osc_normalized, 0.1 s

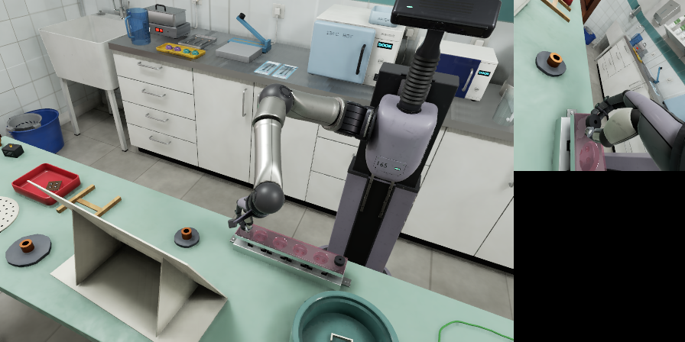R 472 -311 78, 0 0 -100, -67 -74 0, 19, tips 11 23 104, 20 53 105, 5 55 105, -8 35 48. Base. Camera 1069 -37 765, -73 -31 -61, -42 91 5

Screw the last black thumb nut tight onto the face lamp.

[-0.005, 0.001, -0.001, -0.004, -0.003, -0.336, 0.91, 0.000, 0.000, 0.000, 0.000, 0.000, 0.000, 0.000, 0.000, 0.000, 0.000, 0.000, 0.000, 0.000, 0.000, 0.000]
